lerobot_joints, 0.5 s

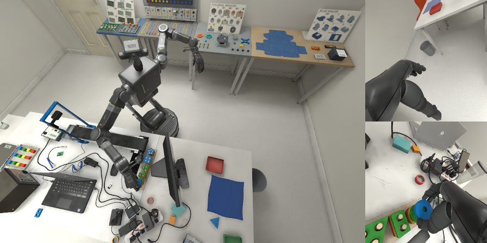R joints 24 70 -8 83 53 -63 29, 491 -610 85, 0 0 -100, 87 -49 0, 45, tips 14 17 124, 24 76 125, 7 78 125, -10 43 56, -22 42 51. L joints 77 130 -72 124 124 -54 -38, 246 472 211, 1 0 -100, -91 42 -1, 96, tips 15 12 123, 21 -106 124, 4 -106 125, -13 -107 122, -28 -104 102. Torso joints 218. Base. Camera 826 -457 1163, -31 35 -88, 79 61 -3
{"right_j1.pos": 23.6, "right_j2.pos": 70.4, "right_j3.pos": -8.4, "right_j4.pos": 82.8, "right_j5.pos": 53.0, "right_j6.pos": -63.4, "right_j7.pos": 28.5, "right_grip.pos": 47, "right_thumb_x.pos": 14.1, "right_thumb_y.pos": 16.8, "right_thumb_z.pos": 124.3, "right_index_x.pos": 24.4, "right_index_y.pos": 76.3, "right_index_z.pos": 125.3, "right_middle_x.pos": 6.8, "right_middle_y.pos": 77.6, "right_middle_z.pos": 125.4, "right_ring_x.pos": -10.0, "right_ring_y.pos": 43.4, "right_ring_z.pos": 55.8, "right_little_x.pos": -21.7, "right_little_y.pos": 41.6, "right_little_z.pos": 50.6, "left_j1.pos": 77.1, "left_j2.pos": 130.3, "left_j3.pos": -72.0, "left_j4.pos": 124.0, "left_j5.pos": 123.7, "left_j6.pos": -54.1, "left_j7.pos": -37.7, "left_grip.pos": 100, "left_thumb_x.pos": 15.0, "left_thumb_y.pos": 12.0, "left_thumb_z.pos": 123.1, "left_index_x.pos": 21.1, "left_index_y.pos": -105.7, "left_index_z.pos": 124.2, "left_middle_x.pos": 4.0, "left_middle_y.pos": -106.2, "left_middle_z.pos": 125.3, "left_ring_x.pos": -12.5, "left_ring_y.pos": -106.9, "left_ring_z.pos": 121.5, "left_little_x.pos": -28.1, "left_little_y.pos": -104.4, "left_little_z.pos": 102.2, "t1.pos": 218.4, "forward.pos": 0.0, "left.pos": 0.0, "turn_left.pos": 0.0}

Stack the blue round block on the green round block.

{"right_j1.pos": 22.6, "right_j2.pos": 71.0, "right_j3.pos": -8.0, "right_j4.pos": 83.2, "right_j5.pos": 53.5, "right_j6.pos": -63.5, "right_j7.pos": 28.9, "right_grip.pos": 32, "right_thumb_x.pos": 14.9, "right_thumb_y.pos": 32.7, "right_thumb_z.pos": 121.4, "right_index_x.pos": 22.5, "right_index_y.pos": 67.9, "right_index_z.pos": 124.1, "right_middle_x.pos": 6.7, "right_middle_y.pos": 69.6, "right_middle_z.pos": 123.4, "right_ring_x.pos": -10.1, "right_ring_y.pos": 43.7, "right_ring_z.pos": 55.6, "right_little_x.pos": -21.0, "right_little_y.pos": 40.7, "right_little_z.pos": 51.3, "left_j1.pos": 77.1, "left_j2.pos": 130.3, "left_j3.pos": -71.9, "left_j4.pos": 124.0, "left_j5.pos": 123.7, "left_j6.pos": -54.1, "left_j7.pos": -37.7, "left_grip.pos": 100, "left_thumb_x.pos": 15.0, "left_thumb_y.pos": 12.0, "left_thumb_z.pos": 123.1, "left_index_x.pos": 21.1, "left_index_y.pos": -105.7, "left_index_z.pos": 124.2, "left_middle_x.pos": 4.0, "left_middle_y.pos": -106.2, "left_middle_z.pos": 125.3, "left_ring_x.pos": -12.5, "left_ring_y.pos": -106.9, "left_ring_z.pos": 121.5, "left_little_x.pos": -28.1, "left_little_y.pos": -104.4, "left_little_z.pos": 102.2, "t1.pos": 218.4, "forward.pos": 0.0, "left.pos": -0.2, "turn_left.pos": 0.0}
